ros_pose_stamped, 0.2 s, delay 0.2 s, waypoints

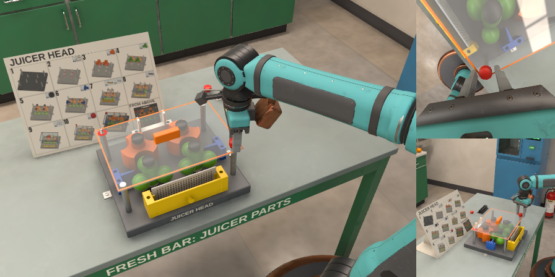R 407 157 155, -1 0 -100, 94 -35 -1, 39. Base. Camera -253 559 884, 66 -32 -68, -45 -89 -1
pose: {position: {x: 0.4071, y: 0.1572, z: 0.1547}, orientation: {x: -0.821, y: -0.571, z: 0.001, w: 0.003}}
gripper: {position: 0.0391}
base: {forward: 0.0000, left: 0.0000, turn_left: 0.000}

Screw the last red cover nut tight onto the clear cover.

pose: {position: {x: 0.4106, y: 0.1567, z: 0.1760}, orientation: {x: -0.820, y: -0.572, z: 0.001, w: 0.004}}
base: {forward: -0.0003, left: -0.0001, turn_left: 0.000}
